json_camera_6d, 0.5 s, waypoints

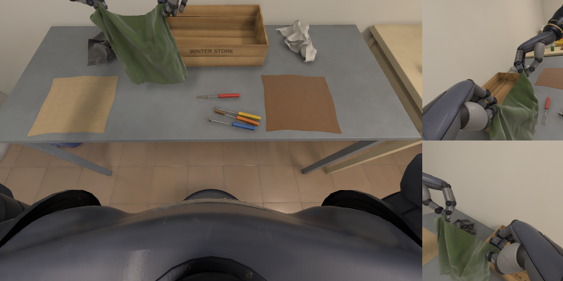R -117 -330 422, -50 25 83, -27 -95 12, 0, tips 16 46 121, 21 58 125, 4 54 124, -12 52 122, -27 54 109. L -284 -336 416, 46 32 83, -57 82 0, 0, tips 15 -55 118, 23 -57 126, 4 -48 122, -12 -50 122, -28 -52 110. Base. Head 0 66. Camera 596, 0 -41 -91
{"right": {"position": [-0.117, -0.330, 0.422], "rotation": [-0.819, 0.168, -0.549, -0.275, -0.954, 0.118], "gripper": 0.000, "thumb": [0.016, 0.046, 0.121], "index": [0.021, 0.058, 0.125], "middle": [0.004, 0.054, 0.124], "ring": [-0.012, 0.052, 0.122], "little": [-0.027, 0.054, 0.109]}, "left": {"position": [-0.284, -0.336, 0.416], "rotation": [0.683, 0.470, -0.559, -0.569, 0.822, -0.004], "gripper": 0.000, "thumb": [0.015, -0.055, 0.118], "index": [0.023, -0.057, 0.126], "middle": [0.004, -0.048, 0.122], "ring": [-0.012, -0.050, 0.122], "little": [-0.028, -0.052, 0.110]}, "base": [0.000, 0.000, 0.000], "head": [0.001, 1.150]}

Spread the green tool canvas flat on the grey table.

{"right": {"position": [-0.119, -0.347, 0.343], "rotation": [-0.901, 0.215, -0.376, -0.227, -0.974, -0.012], "gripper": 0.000, "thumb": [0.018, 0.064, 0.112], "index": [0.020, 0.043, 0.119], "middle": [0.005, 0.049, 0.122], "ring": [-0.012, 0.052, 0.122], "little": [-0.027, 0.054, 0.109]}, "left": {"position": [-0.275, -0.315, 0.441], "rotation": [0.652, 0.266, -0.710, -0.501, 0.854, -0.141], "gripper": 0.000, "thumb": [0.020, -0.076, 0.103], "index": [0.020, -0.034, 0.115], "middle": [0.005, -0.045, 0.120], "ring": [-0.012, -0.050, 0.122], "little": [-0.028, -0.051, 0.110]}, "base": [0.000, 0.000, 0.000], "head": [0.000, 1.150]}
